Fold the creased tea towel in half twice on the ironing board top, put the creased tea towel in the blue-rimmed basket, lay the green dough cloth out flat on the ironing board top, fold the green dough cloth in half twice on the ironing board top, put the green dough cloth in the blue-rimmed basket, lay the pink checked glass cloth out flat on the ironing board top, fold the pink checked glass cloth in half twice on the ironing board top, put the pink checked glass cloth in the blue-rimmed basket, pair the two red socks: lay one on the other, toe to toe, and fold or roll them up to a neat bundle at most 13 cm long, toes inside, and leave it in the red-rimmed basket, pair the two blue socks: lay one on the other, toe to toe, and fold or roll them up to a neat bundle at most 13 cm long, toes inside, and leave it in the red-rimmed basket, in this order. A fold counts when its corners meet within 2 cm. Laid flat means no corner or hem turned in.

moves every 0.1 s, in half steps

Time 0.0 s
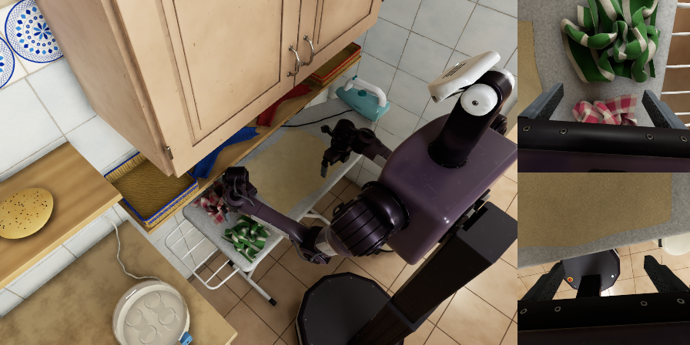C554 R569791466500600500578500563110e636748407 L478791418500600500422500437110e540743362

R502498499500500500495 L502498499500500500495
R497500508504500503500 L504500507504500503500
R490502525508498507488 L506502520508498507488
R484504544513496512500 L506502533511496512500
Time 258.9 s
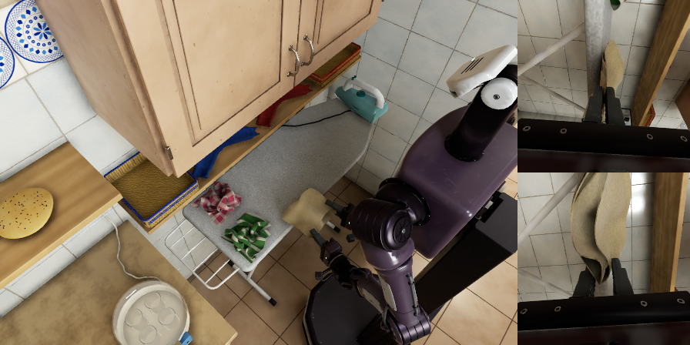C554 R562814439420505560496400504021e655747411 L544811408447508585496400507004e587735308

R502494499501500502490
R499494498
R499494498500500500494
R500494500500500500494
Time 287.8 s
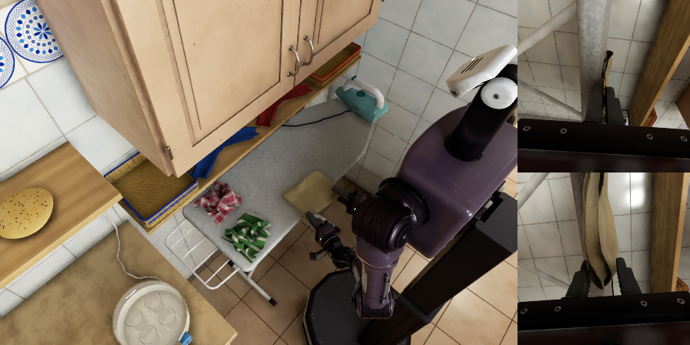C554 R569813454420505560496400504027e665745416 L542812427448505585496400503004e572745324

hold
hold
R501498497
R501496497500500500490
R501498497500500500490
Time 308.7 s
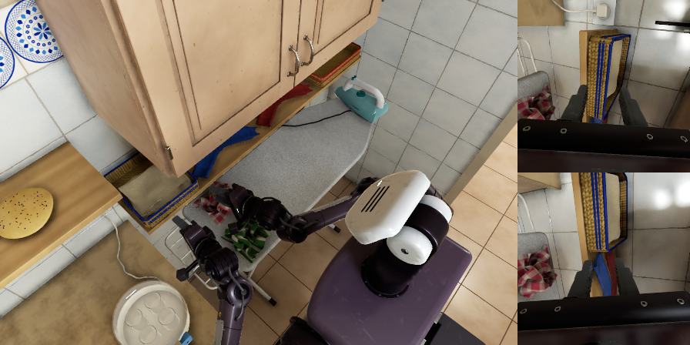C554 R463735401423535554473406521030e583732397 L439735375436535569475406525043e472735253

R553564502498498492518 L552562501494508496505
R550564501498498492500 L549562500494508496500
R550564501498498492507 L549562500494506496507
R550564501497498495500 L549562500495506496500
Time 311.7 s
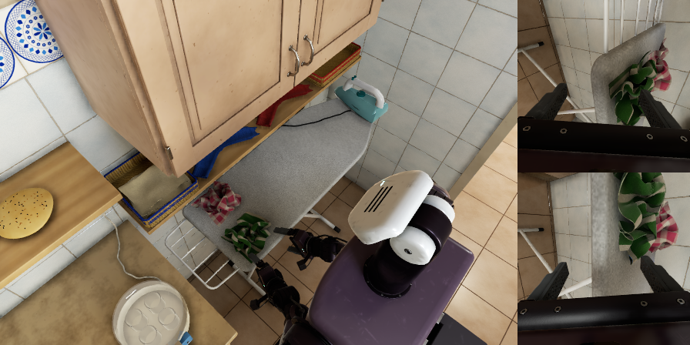C554 R516813400431557544452418530100e619727391 L491813373455557568468418548100e500747258

hold
hold
R495502496 L499506498
R492508493 L498514496
R489514492 L497518495
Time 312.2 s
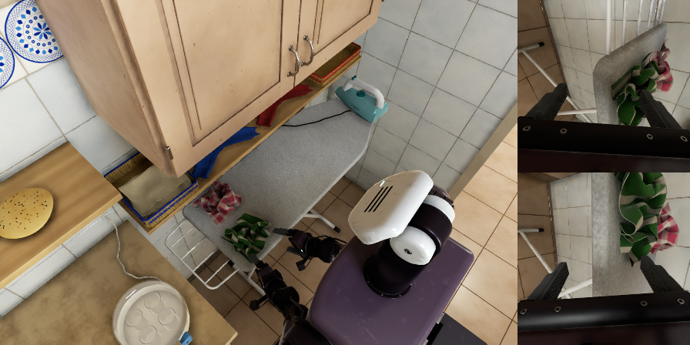C554 R515814399431557544452418531100e618728391 L491814373455557568468418548100e500747258

R487516493 L495520496
R487516496 L496518497
R488514499 L496516497
R489514501 L497514499
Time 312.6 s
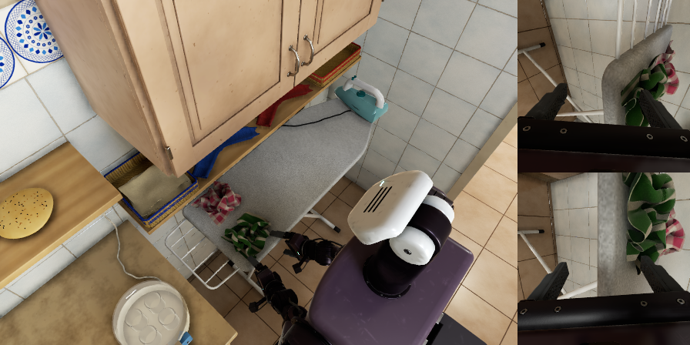C554 R512818399431557545452418530100e615731389 L490819373455557568468418548100e501747260

R487512502 L497514499
R486512507 L496510502
R485512510 L494508505
R487512509 L494508505
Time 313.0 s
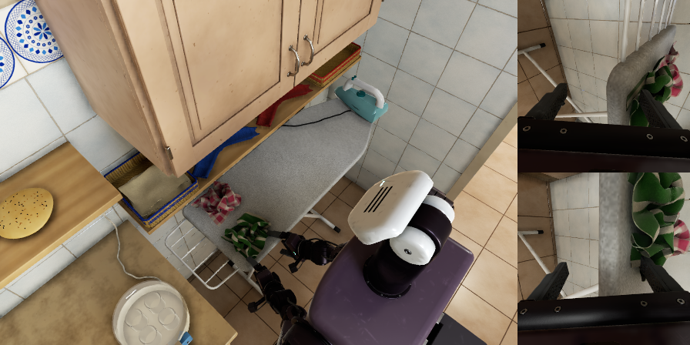C554 R509821401431557545452418531100e612733388 L489821374455557569468418548100e501747262

R490510507 L495510503
R493510504 L498510501
R498510501 L499510498
R502506499 L501506497
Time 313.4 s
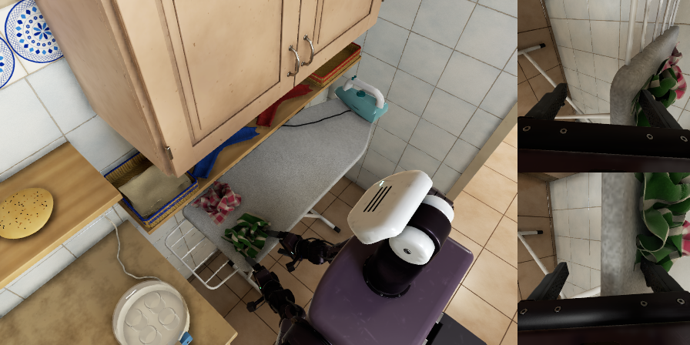C554 R507824402431557544452418530100e610734387 L488824375455557569468418547100e502747263

L501504497
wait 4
R501500497
R501502497
R503502496
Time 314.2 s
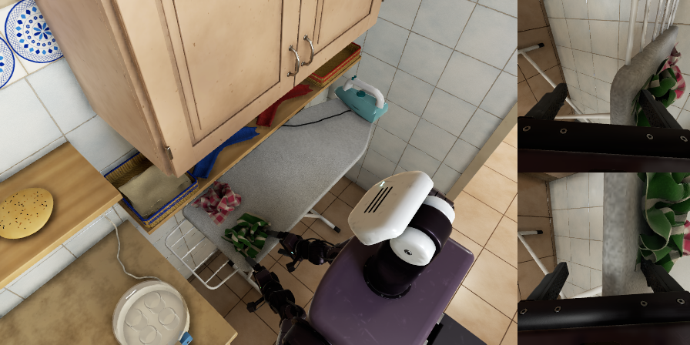C554 R507824402431557545452418530101e609734387 L488824375455556569468417547100e502747264

R507502496 L502502495
R510502497499500498500 L504502494
R513500495 L504504491
R518502495 L508504489
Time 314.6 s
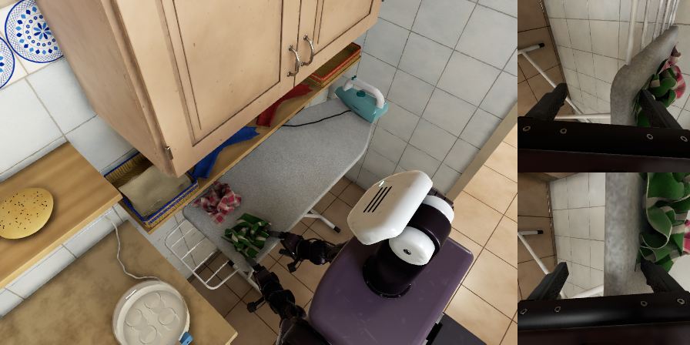C554 R509824402431557544452418530101e611734387 L488824374455557569468418547101e502747263

R520502494 L509502487
R521502494 L511502486
R523502493 L511504486
R526502494 L511504486
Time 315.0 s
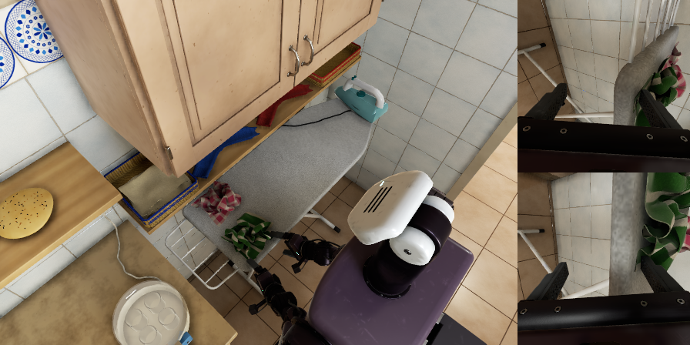C554 R513824401431557545452418530101e613733387 L490824373455557569468418547101e502747262

R530502494 L512502485
R532502493 L513502482
R534502492 L513502482
R531502491 L512504483
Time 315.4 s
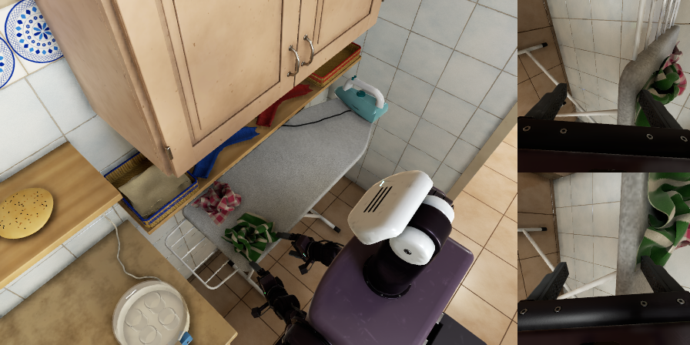C554 R519824400431557544452418530101e617731387 L492824370455557569468418547100e503747260

R528500493 L509502487
L505498493
R505502497
hold
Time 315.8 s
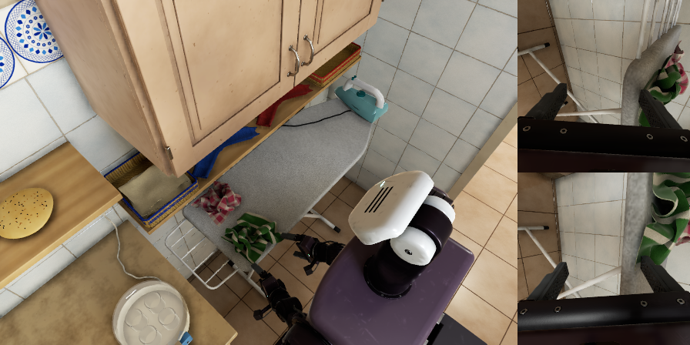C554 R522824400431557545452418530101e618730387 L494824368455557568468418548100e504747259

L499500498
R501500497500500500495 L499498498
R503500496502500504500 L499490498
R503500496506500508488 L498484496
R501496497508500512500 L499478494
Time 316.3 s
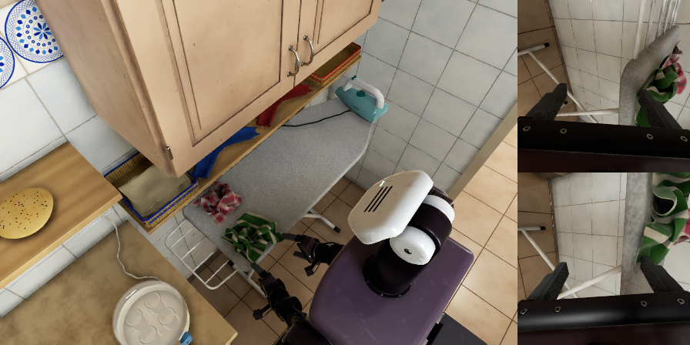C554 R523824399429554546455416529100e618731386 L493822368455557568468418548100e503747258

R497494499510500515477 L499474494
R495492503512500519500 L498476492
R493488504514500522489 L498478492
R491486505514500522500 L500480491
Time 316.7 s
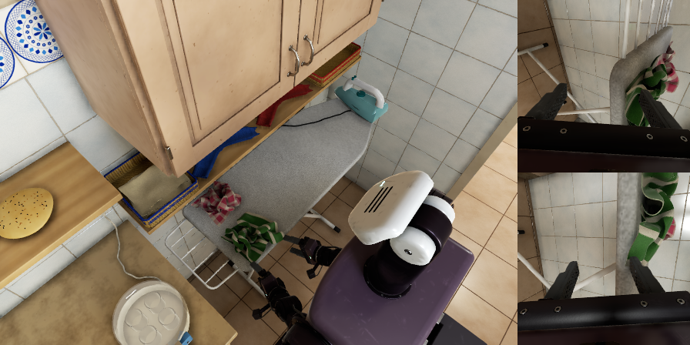C554 R522823400422539549467408521066e616735381 L493817367455557568468418548100e501746255

R491486505515500521487 L498482492
R491486505515502521500 L499484494
R492486502514502522491 L498486496
R494486501513500520500 L498490496
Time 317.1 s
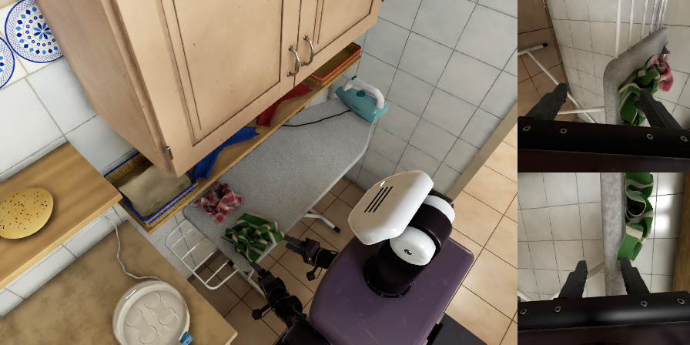C554 R520820402418520553483402511044e610740373 L493814366455557568468418548100e500746253

R496488500511500517500 L499492498
R497494499507500510500
hold
hold
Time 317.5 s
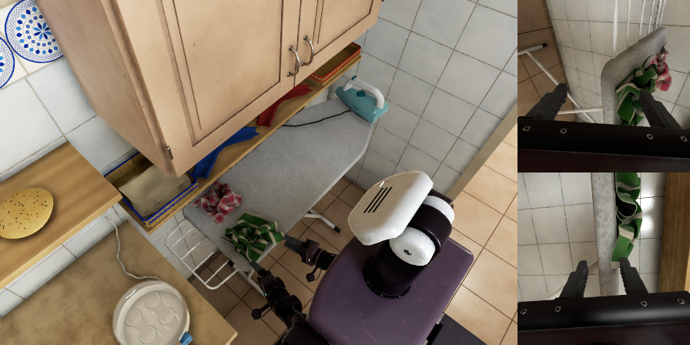C554 R519818402416510554491401505044e606743369 L493813366455557568468418548100e500746252

R502492499500500500489
R500486500500500500478
R499486498
R499486498500500500467
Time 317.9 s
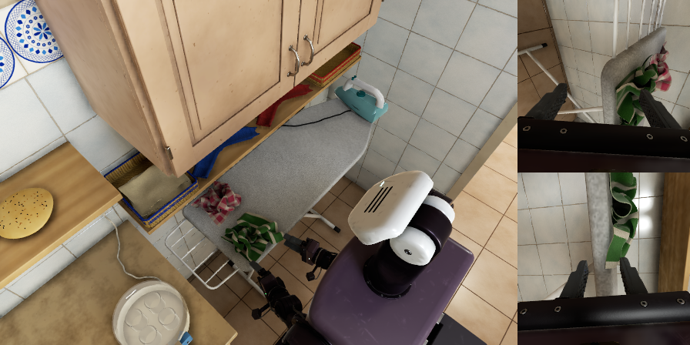C554 R519816402416510554491401505037e607742370 L493813366455557568468418548100e500746252

R500486500
R499486498500500500477
R499486498
R501490497e503494514
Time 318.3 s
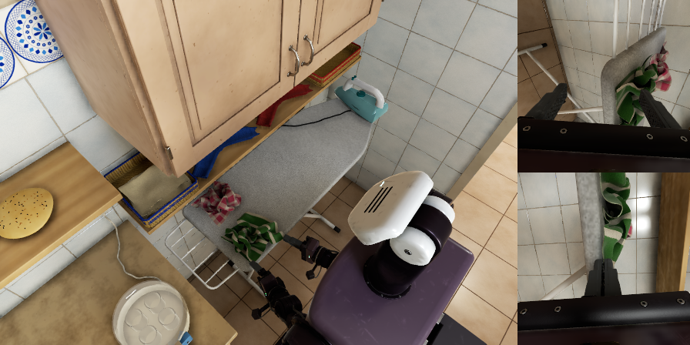C554 R518813402416510554491401505001e610741373 L493813366455557568468418548100e500746252

hold
hold
hold
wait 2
R501498497 L496500500
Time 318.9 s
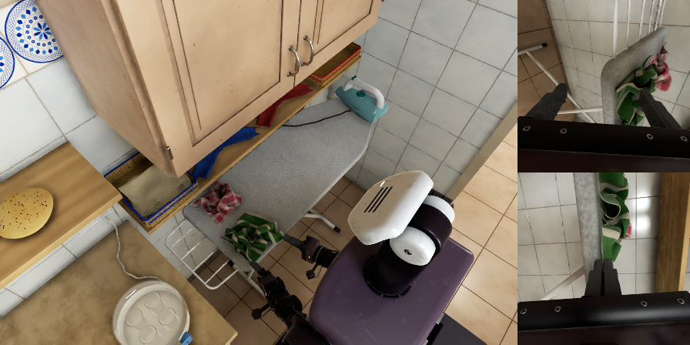C554 R518813402416510554491401505001e610740374 L493813366455557568468418548100e500746252

L487504502
L484506504
L482508505
L481510507
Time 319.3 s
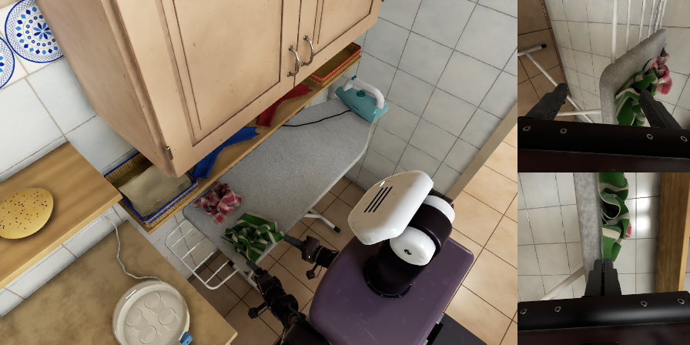C554 R518813402416510554491401505001e610740374 L489814367455557568468418548100e499746253

L481512507
L484512508
L487512509
L489514510
